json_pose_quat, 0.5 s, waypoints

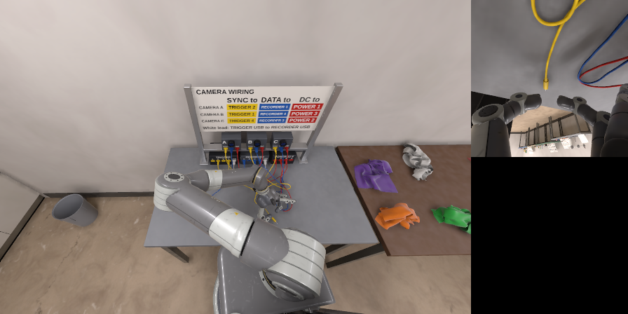R 327 -106 51, -39 -33 -86, 47 -87 12, 26, tips 0 -26 158, 30 125 157, 0 23 161, -30 125 157. Base. Camera 15 146 985, 61 -9 -79, -14 -99 0
{"arm": {"position": [0.327, -0.106, 0.051], "rotation": [0.121, 0.938, 0.221, -0.239], "gripper": 0.026, "thumb": [0.000, -0.026, 0.158], "index": [0.030, 0.125, 0.157], "middle": [0.000, 0.023, 0.161], "ring": [-0.030, 0.125, 0.157]}, "base": [0.000, 0.000, 0.000]}

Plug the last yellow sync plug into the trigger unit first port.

{"arm": {"position": [0.328, -0.106, 0.049], "rotation": [0.122, 0.939, 0.221, -0.235], "thumb": [0.000, -0.026, 0.159], "middle": [0.000, 0.023, 0.160], "ring": [-0.030, 0.125, 0.156]}, "base": [0.000, 0.000, 0.001]}
